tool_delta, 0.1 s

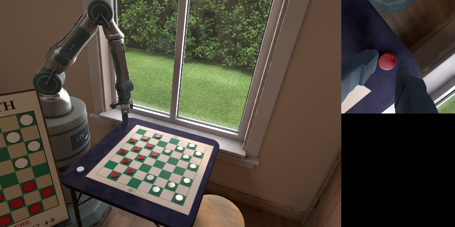R -226 746 1188, -6 97 23, -22 -24 95, 33. Base. Camera 1484, 3 50 87, 100 -7 0

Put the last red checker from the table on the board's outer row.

R499498511 B500500500
